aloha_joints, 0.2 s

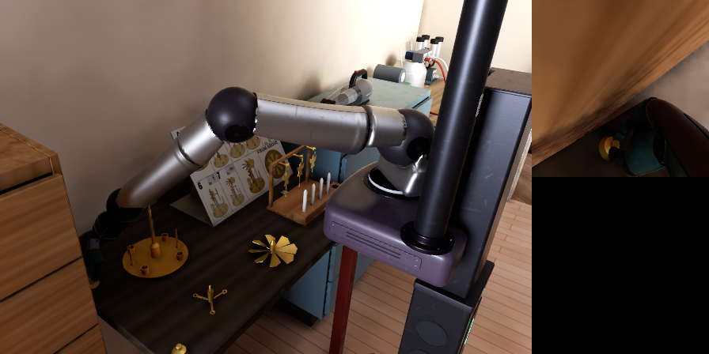R joints -50 79 -23 59 55 11 -29, 611 438 26, 0 1 -100, 86 50 0, 0, tips 15 35 124, 16 57 125, 7 43 71, -10 40 63, -21 39 57. Torso joints 765. Base. Camera -196 796 740, 53 -69 -49, -79 -62 2
[-0.871, 1.371, -0.397, 1.033, 0.953, 0.199, -0.500, 0.00, 0.015, 0.035, 0.124, 0.016, 0.057, 0.125, 0.007, 0.043, 0.071, -0.010, 0.040, 0.063, -0.021, 0.039, 0.057, 0.765, 0.000, 0.000, 0.000]

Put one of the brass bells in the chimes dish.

[-0.845, 1.310, -0.356, 1.074, 0.932, 0.207, -0.562, 0.00, 0.016, 0.046, 0.121, 0.018, 0.046, 0.122, 0.007, 0.043, 0.069, -0.010, 0.040, 0.060, -0.020, 0.040, 0.055, 0.765, 0.000, 0.000, 0.000]
